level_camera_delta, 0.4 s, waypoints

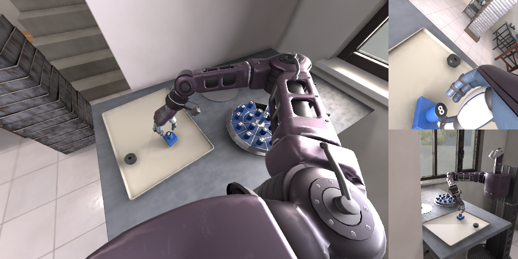R -104 427 269, 1 100 0, -89 1 -45, 30, tips 12 18 105, 20 61 106, 5 61 105, -8 34 56, -18 33 50. Base. Head -20 57. Camera 510, 0 84 54, 100 0 0

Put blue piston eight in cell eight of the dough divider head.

R501502499500502501501t500500500i500500500m500500500r500500500l500500500 B500499500
